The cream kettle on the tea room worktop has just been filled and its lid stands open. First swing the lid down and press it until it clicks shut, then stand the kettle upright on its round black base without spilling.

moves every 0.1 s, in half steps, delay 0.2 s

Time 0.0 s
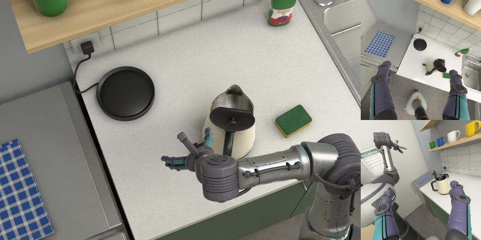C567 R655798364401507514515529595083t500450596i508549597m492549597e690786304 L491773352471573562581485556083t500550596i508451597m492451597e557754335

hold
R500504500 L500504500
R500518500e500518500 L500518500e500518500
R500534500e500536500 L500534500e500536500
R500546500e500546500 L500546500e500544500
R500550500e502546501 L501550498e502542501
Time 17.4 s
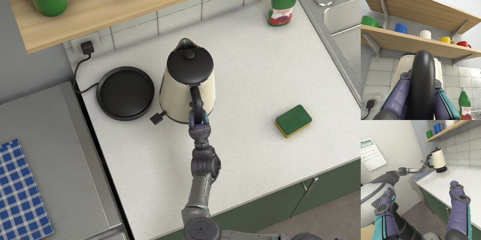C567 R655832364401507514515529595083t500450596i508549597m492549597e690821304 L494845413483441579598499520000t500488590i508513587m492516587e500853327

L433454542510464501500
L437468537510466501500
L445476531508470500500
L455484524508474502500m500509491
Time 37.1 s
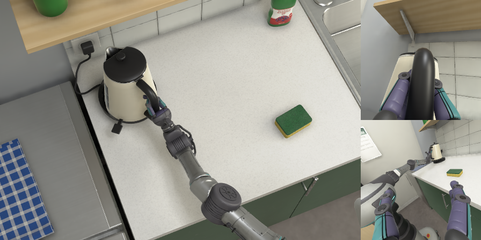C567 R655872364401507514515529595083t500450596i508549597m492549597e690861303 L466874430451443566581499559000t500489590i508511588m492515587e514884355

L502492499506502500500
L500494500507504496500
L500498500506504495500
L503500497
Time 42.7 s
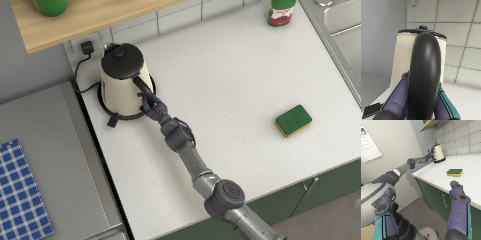C567 R655872364401507514515529595083t500450596i508549597m492549597e690861303 L461885437440487579580500560000t500487589i508517584m492517584e515882356

Lt500508504i500492506m500492506
Lt500519506i500479511m500479510
Lt500528507i500471513m500471512
Lt500530505i500472510m500466510
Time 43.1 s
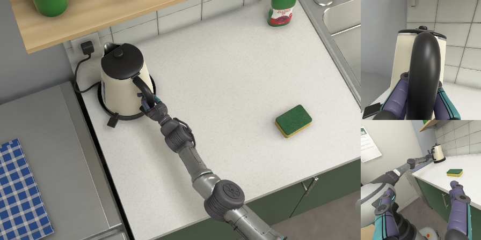C567 R655872364401507514515529595083t500450596i508549597m492549597e690861303 L461885437440487579580500560000t500489589i508515585m492515586e515882356

Lt500524505i500474507
Lt500516502i500480503m500481503
Lt500510501i500485501m500488501
Lt500507500i500490500m500492500
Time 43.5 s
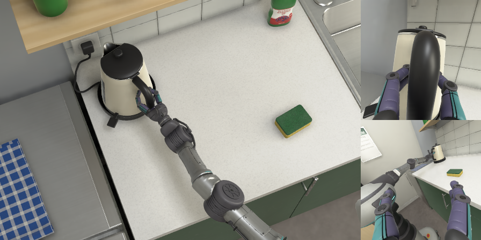C567 R655872364401507514515529595083t500450596i508549597m492549597e690861303 L461885437440487579580500560020t500517595i508486596m492484597e515882356

Lt500505500i500495500m500496500
hold
hold
L501500496
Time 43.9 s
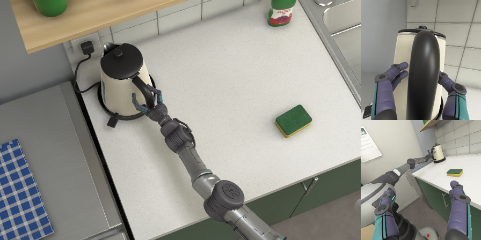C567 R655872364401507514515529595083t500450596i508549597m492549597e690861303 L461885437440487579580500560039t500525596i508475597m492475597e515882356

L507502483501500502500
L517504470501502502500
L534508456502504501500
L545508449504504501500t500498500i500502500m500502500e455582415
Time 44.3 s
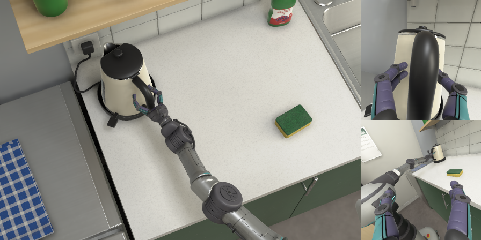C567 R655872364401507514515529595083t500450596i508549597m492549597e690861303 L462885435441486579580501560039t500526596i508475597m492475597e509882349

L544512451503504503500t500495500i500505500m500505500e475566432
L533524454498504501500t500491500i500509500m500509500e482534442
L521540471495506496500t500489500i500511500m500511500e488510463
L512552487493504496500t500493500i500507500m500507500e494496486
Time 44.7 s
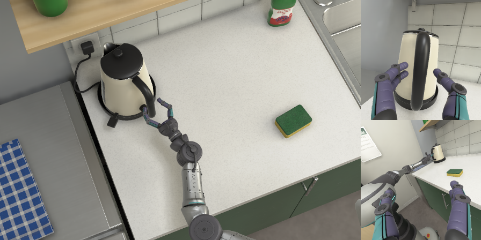C567 R656872364401507514515529595083t500450596i508549597m492549597e690861303 L471888425443484581582500558034t500523596i508478597m492478597e502896334

L507548496493504496500t500489497i500508498m500508498e497490497
L503536497495502496500t500498500i500501500m500502500e498492499
L501518498t500498500i500503500m500503500e499494502
L500506500t500492497i500506498m500507498
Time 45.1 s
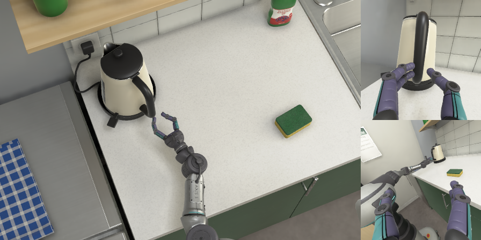C567 R655872364401507514515529595083t500450596i508549597m492549597e690861303 L473898422445490583583500555013t500511595i508487596m492488596e501895331

L500500500498500499500t500479488i500516493m500517492
Lt500501501i500501501m500500501
hold
L500500500t500511505i500493503m500492503
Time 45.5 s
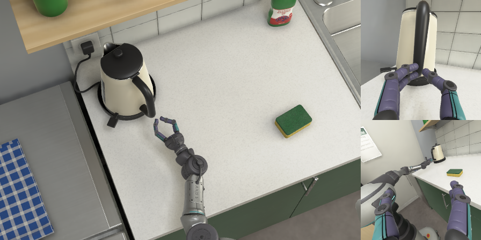C567 R655872364401507514515529595083t500450596i508549597m492549597e690861303 L473900422445491583583500555000t500500591i508496593m492497593e501894331

L495500503500502500500t500506502m500496501
L489498507500504500500
L488498511
L488500511500502500500
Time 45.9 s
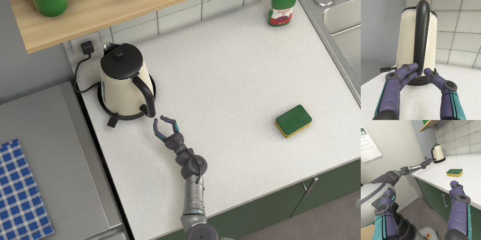C567 R655872364401507514515529595083t500450596i508549597m492549597e690861303 L473900422446491584584500555010t500511596i508489597m492489597e501894332

L491502510
L491502510
L492502512
L492502512
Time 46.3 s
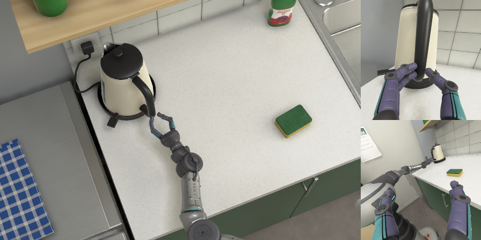C567 R655872364401507514515529595083t500450596i508549597m492549597e690861303 L470900424447492584585500553011t500512596i508489597m492489597e502893335

L492502512
L491502510
L491502510
L490502512
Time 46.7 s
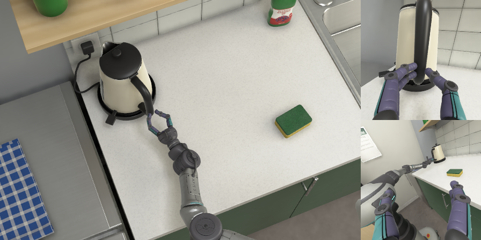C567 R655872364401507514515529595083t500450596i508549597m492549597e690861303 L469901427447491584585500553012t500512596i508489597m492489597e504891339

L490502514
L492502512
hold
hold
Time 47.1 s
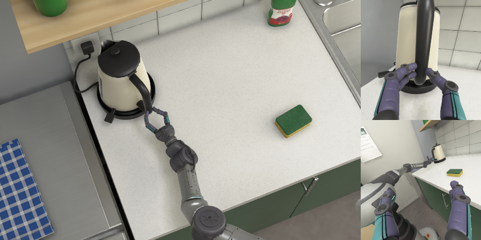C567 R655872364401507514515529595083t500450596i508549597m492549597e690861303 L467901429447491584585500553012t500512596i508489597m492488597e505888343

Lt500499499
L498500499
hold
L501498498t500501499i500498500m500499499
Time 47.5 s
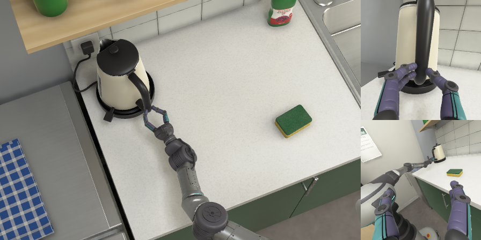C567 R655872364401507514515529595083t500450596i508549597m492549597e690861303 L466901430447492584585500553013t500512596i508489597m492488597e506888343

L510494486t500505500i500495500m500495499
L521488471502500501500t500509500i500491500m500491499
L534476456504502501500t500511500i500489500m500489500
L544468444t500512500i500488500m500488500
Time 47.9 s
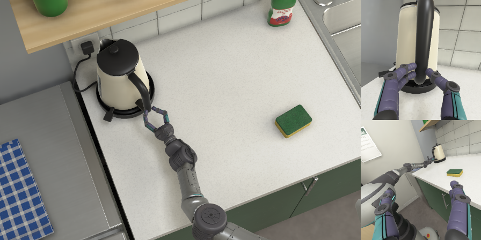C567 R655872364401507514515529595083t500450596i508549597m492549597e690861303 L468901428447492584585500553017t500515595i508486597m492486596e503891338

L545466441503500503500t500512501i500488500m500488501e482506430
L542468444t500512501i500488500m500488501e486488443
L534476458501500502500t500509500i500490500m500490500e491484462
L523484471e495488475
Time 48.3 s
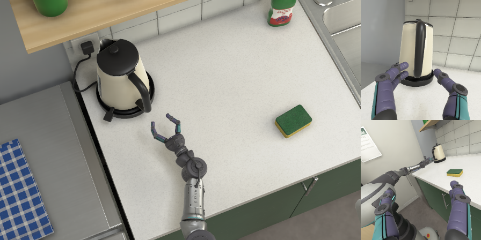C567 R655872364401507514515529595083t500450596i508549597m492549597e690861303 L477894416447489584585500553045t500529596i508473597m492472597e499894323

L512492487e498494487
Lm500499500e499496496
L500500500
hold
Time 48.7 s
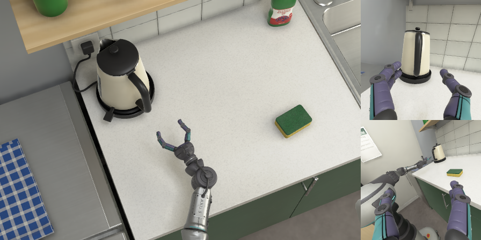C567 R655872364401507514515529595083t500450596i508549597m492549597e690861303 L481891411447488584585500553059t500536596i508465597m492465597e499892320

hold
hold
hold
hold
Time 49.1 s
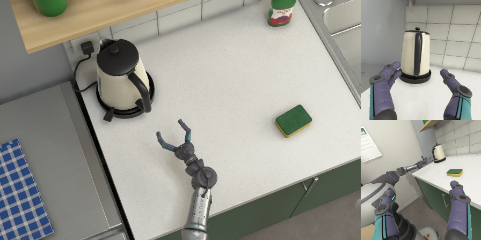C567 R655872364401507514515529595083t500450596i508549597m492549597e690861303 L481891411447488584585500553060t500536596i508465597m492465597e499892320

hold
hold
hold
hold
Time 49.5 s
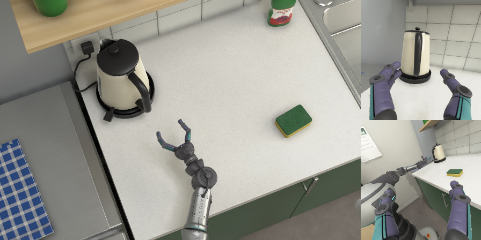C567 R655872364401507514515529595083t500450596i508549597m492549597e690861303 L481891411447488584585500553060t500536596i508465597m492465597e499892320

hold
hold
hold
hold
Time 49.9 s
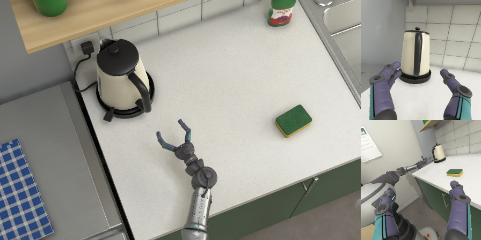C567 R655872364401507514515529595083t500450596i508549597m492549597e690861303 L481891411447488584585500553060t500536596i508465597m492465597e499892320

hold
hold
hold
hold
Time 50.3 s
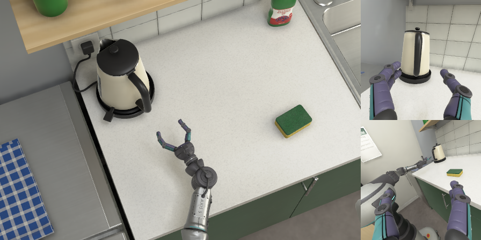C567 R655872364401507514515529595083t500450596i508549597m492549597e690861303 L481891411447488584585500553060t500536596i508465597m492465597e499892320

done
